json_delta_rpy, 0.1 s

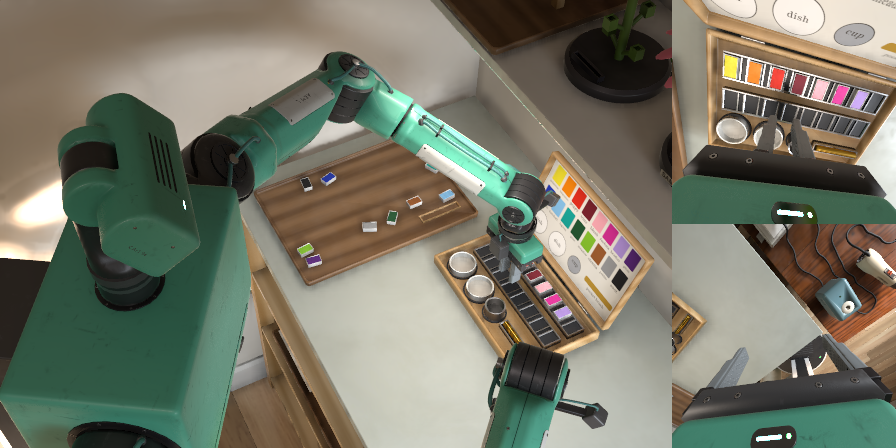R 541 52 237, 0 0 -100, 0 -100 0, 110. L 548 510 61, 1 0 -100, 59 -81 1, 22. Camera 400 -592 1509, -11 63 -77, 99 12 -4

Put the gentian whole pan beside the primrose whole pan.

{"right": {"position": {"x": -0.1, "y": 0.0, "z": 0.0}}, "left": {"position": {"x": -24.2, "y": 15.6, "z": -0.4}, "rotation": {"roll": 0.0, "pitch": 0.2, "yaw": 0.6}}}
